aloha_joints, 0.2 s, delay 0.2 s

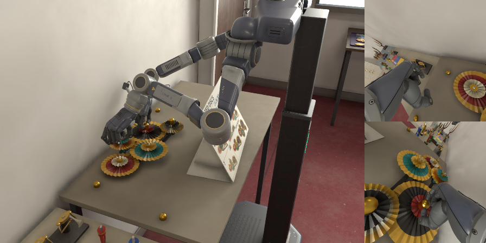R joints -10 62 -83 26 110 -51 -74, 538 118 848, -1 0 -100, -2 100 0, 12, tips 17 28 106, 17 66 107, 7 44 71, -10 40 64, -21 40 58. L joints 85 59 -84 100 26 -86 67, 443 481 1003, -1 0 -100, -54 -84 0, 19, tips 16 -23 107, 17 -71 108, 6 -43 74, -10 -40 66, -21 -39 59. Torso joints 686. Base. Camera -201 1402 1735, 34 -79 -50, -92 -40 0
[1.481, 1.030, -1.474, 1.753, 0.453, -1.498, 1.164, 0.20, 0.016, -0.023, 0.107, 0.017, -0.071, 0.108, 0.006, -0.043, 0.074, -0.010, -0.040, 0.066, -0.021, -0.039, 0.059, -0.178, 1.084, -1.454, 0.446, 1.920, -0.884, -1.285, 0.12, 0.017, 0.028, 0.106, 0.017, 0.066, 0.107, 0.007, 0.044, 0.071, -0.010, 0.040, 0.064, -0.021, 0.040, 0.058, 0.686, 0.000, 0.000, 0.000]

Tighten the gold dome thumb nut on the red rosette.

[1.480, 1.031, -1.473, 1.754, 0.454, -1.499, 1.163, 0.20, 0.016, -0.023, 0.107, 0.017, -0.072, 0.108, 0.006, -0.044, 0.073, -0.010, -0.040, 0.066, -0.021, -0.039, 0.059, -0.056, 1.098, -1.653, 0.700, 1.797, -0.636, -0.806, 0.00, 0.018, 0.035, 0.104, 0.018, 0.059, 0.105, 0.007, 0.044, 0.067, -0.010, 0.040, 0.059, -0.021, 0.040, 0.054, 0.685, 0.000, 0.000, 0.000]
